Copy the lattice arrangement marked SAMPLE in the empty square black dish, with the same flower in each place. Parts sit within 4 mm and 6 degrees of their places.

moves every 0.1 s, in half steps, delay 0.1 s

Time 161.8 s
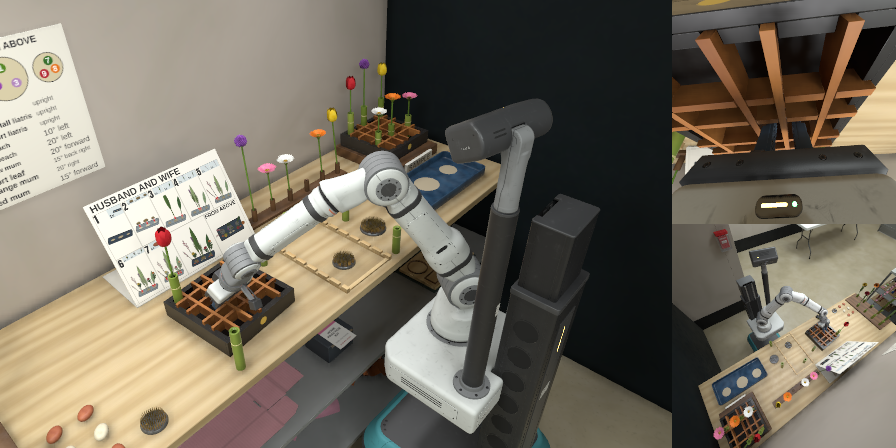C535 R418748511461587532438501422021e523652505

R509422510500508500500
R518424521499520497500
R538442548495542496500
R559464572492562493500
R571482585490574492500
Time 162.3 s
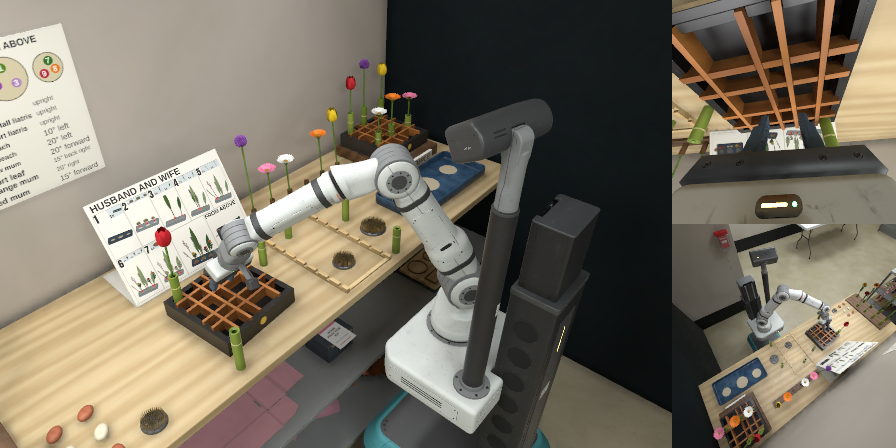C535 R424731518470588537423500436044e529647508

R574488584489578494500
R574488584489580496500
R574488584488580498500
R573490582488580498500
R573490580487578500500
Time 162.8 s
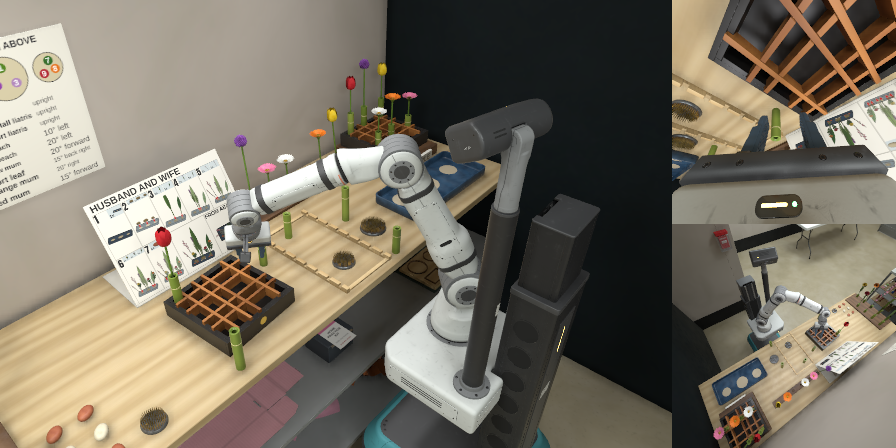C535 R444727541503593537400500507044e532646516

R571488579489578502500
R571488579490578503500
R568488578490578505500
R566488577491578507500
R567486580491578507500
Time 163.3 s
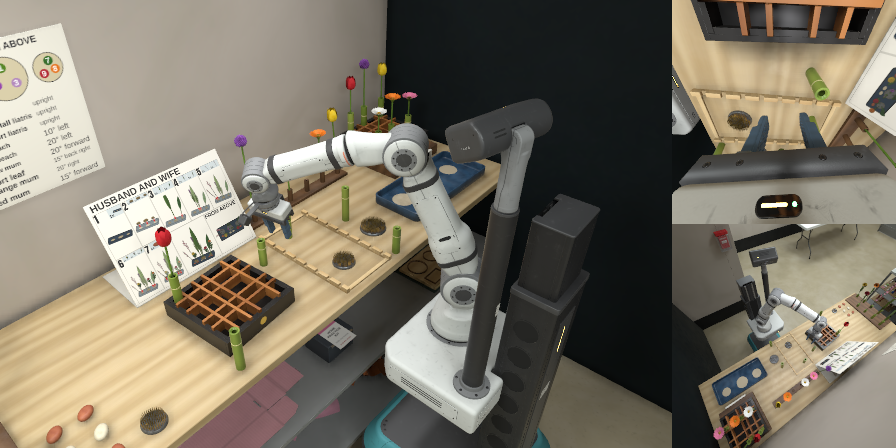C535 R460724559518596521423500564044e538644525

R566488577493578508500
R563488578495578509500
R563488578497576509500
R561486577498576512500
R561486577500578513500
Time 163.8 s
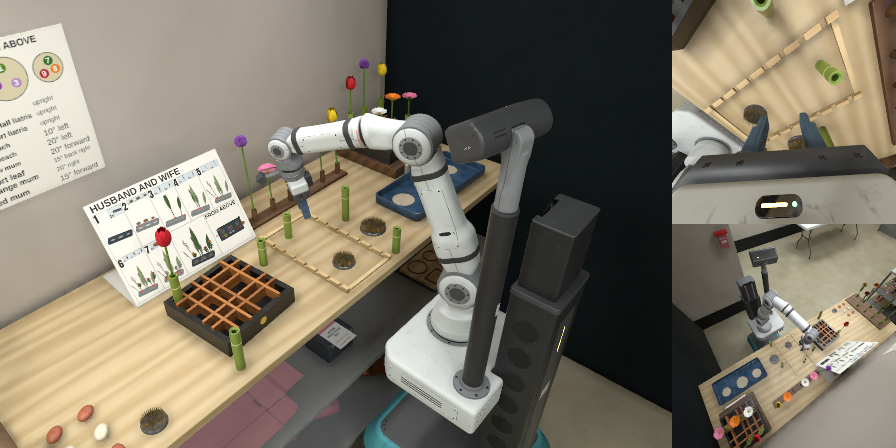C535 R477721580518598503482501598044e546642533

R562486580500578511500
R561488584503576510500
R559486583505576510500
R560486581507578511500
R562486582507578509500
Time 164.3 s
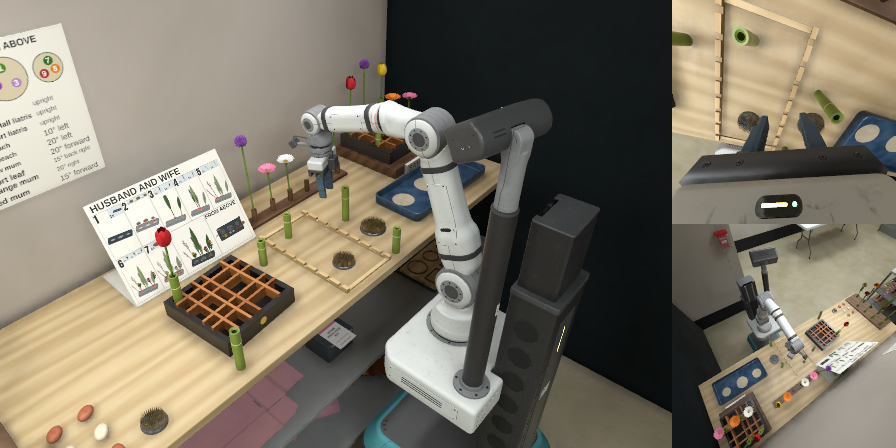C535 R493718600506600496549501587044e554641538

R558490581508574507500
R544510561507554505500
R527528537505534504500
R511526517
R504510506
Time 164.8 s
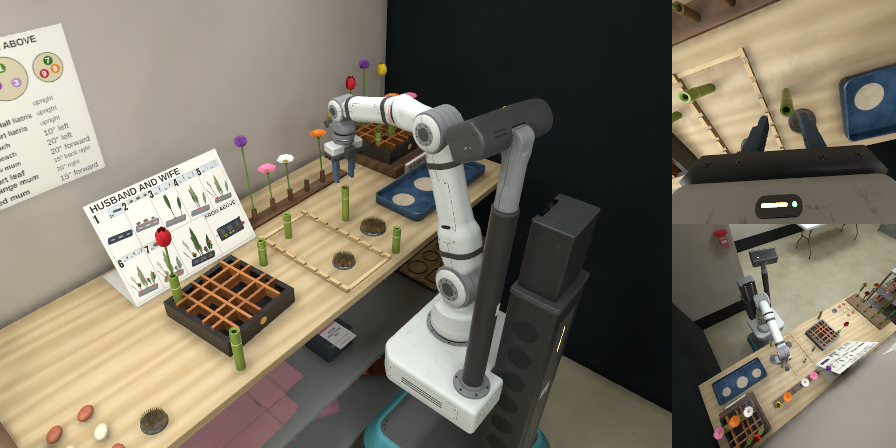C535 R504720616499600500585501553044e557641542

R501502498501500498500
hold
hold
R500498500
hold
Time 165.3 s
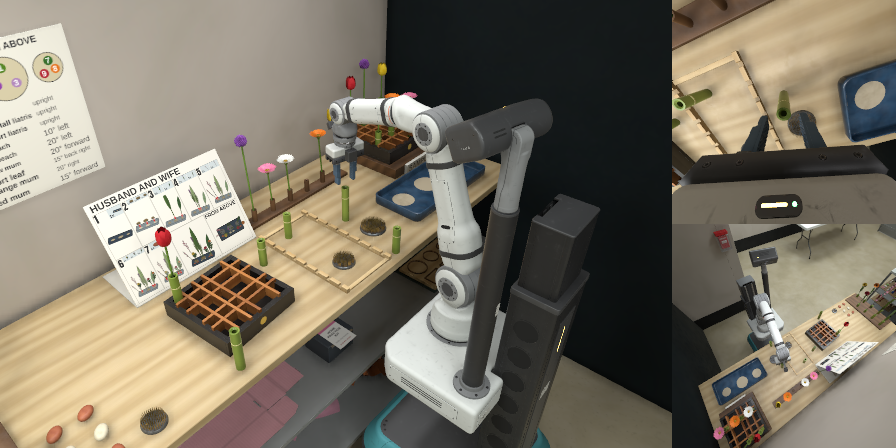C535 R504721616500600500585500553044e557641542

hold
R500500500
hold
R500502500
R501518498
R501534496
R501544496
R501542498
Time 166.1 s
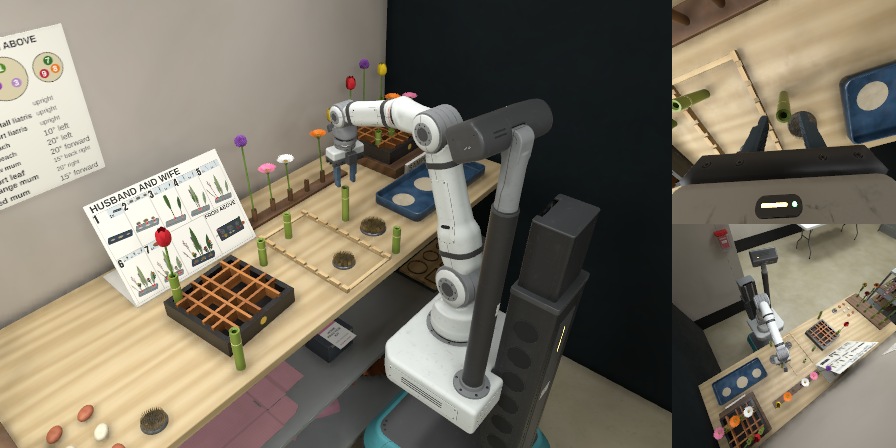C535 R504725615500600500585500553044e556641542

R501538498
R500532500
R500518500
hold
hold
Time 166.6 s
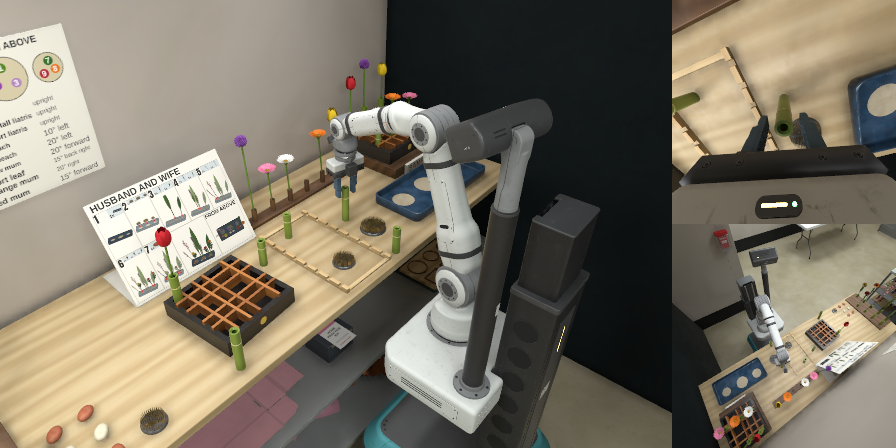C535 R504733615500600500585500553044e555642544

R500498500500500500460
R500500500500500500460
R500500500500500500460
R501500498500500500460
hold
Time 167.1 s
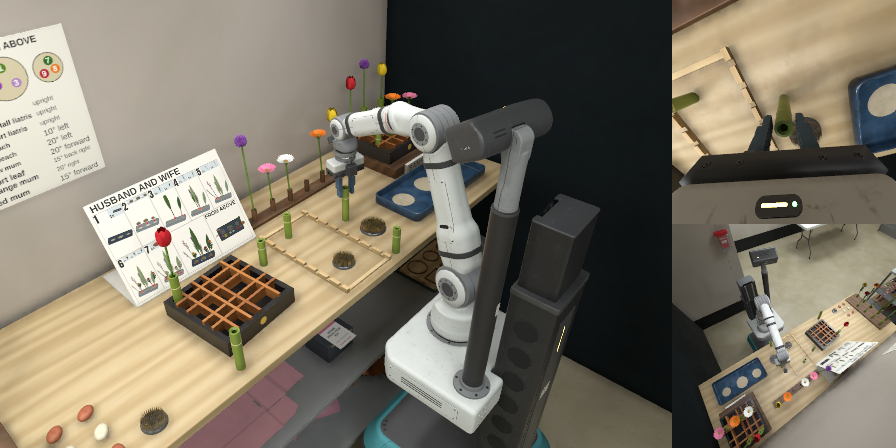C535 R504733615500600500585500553024e555642544

hold
hold
hold
R500472500
R498446499
R483426488500498500500
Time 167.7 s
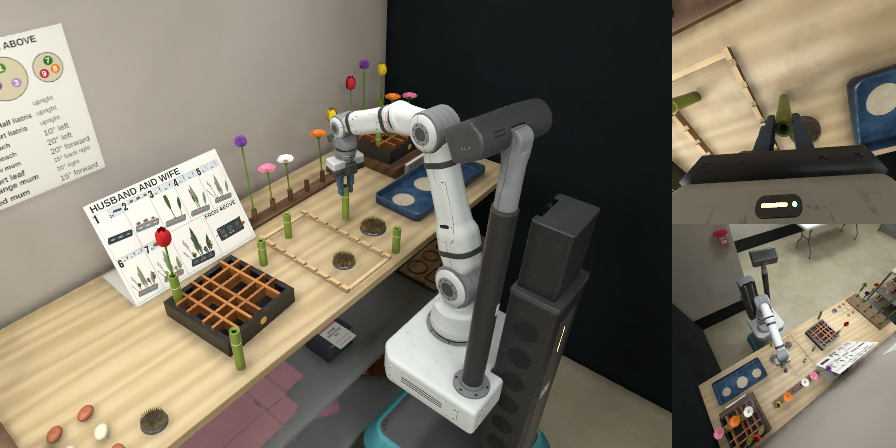C535 R504728615500600500585500553024e556641542

R463428474500494500500
R435432457500488500500
R415438442500486500500
R401444432500484500500
R400450430499482502500
